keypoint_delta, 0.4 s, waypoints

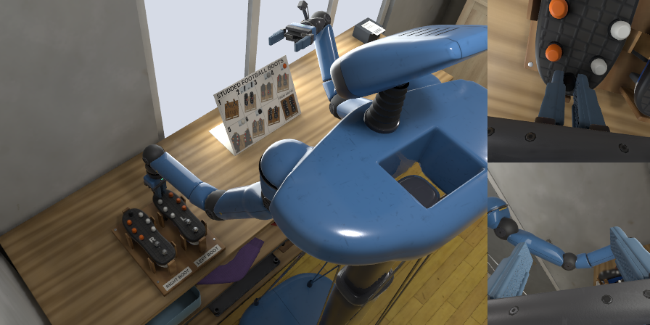R 172 943 1242, -64 -13 -76, -76 24 60, 94. L -263 1456 984, 0 100 0, -66 0 -75, 15. Base. Camera 2388, 3 79 61, 100 -4 0

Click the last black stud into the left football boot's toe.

R500500500 L500500499493501493507501508
